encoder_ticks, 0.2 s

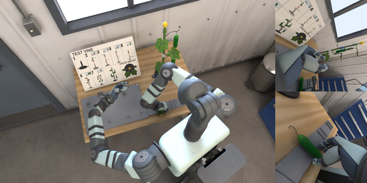R joints 98 -11 43 96 66 -19 120, 358 -91 752, 4 12 -99, -34 -93 -13, 41, tips 12 13 104, 18 66 105, 3 66 105, -10 66 102. L joints 48 35 128 76 37 -41 -15, 529 28 975, -40 -85 34, -74 51 43, 11, tips 12 -23 104, 13 -57 106, 6 -36 62, -8 -34 55. Torso joints 720. Base. Camera -57 273 2091, 41 -21 -89, -58 -81 -7
3165,1926,2533,3143,2801,1830,3411,41,12,13,104,18,66,105,3,66,105,-10,66,102,2598,2447,3501,2914,2465,1578,1878,11,12,-23,104,13,-57,106,6,-36,62,-8,-34,55,720,0,0,2048

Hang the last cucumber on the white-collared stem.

3152,1921,2525,3129,2795,1836,3408,41,12,13,104,18,66,105,3,66,105,-10,65,102,2598,2446,3501,2914,2465,1578,1878,11,12,-22,104,13,-56,106,5,-36,62,-8,-34,55,720,0,0,2048
